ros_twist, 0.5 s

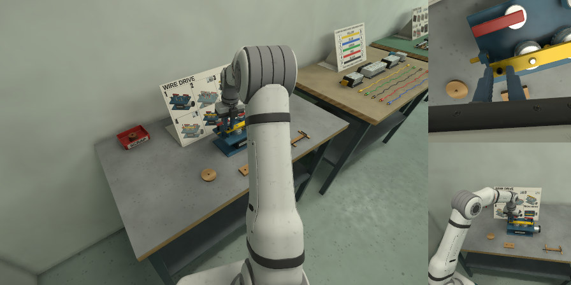R 655 -98 142, 0 0 -100, 13 -99 0, 18. Base. Camera 4 130 696, 70 -18 -69, -24 -97 0

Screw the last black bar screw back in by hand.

twist: {linear: {x: 0.008, y: -0.019, z: 0.043}, angular: {x: 0.00, y: 0.00, z: 0.61}}
gripper: {position: 0.023}
cmd_vel: {linear: {x: 0.000, y: 0.000}, angular: {z: 0.000}}
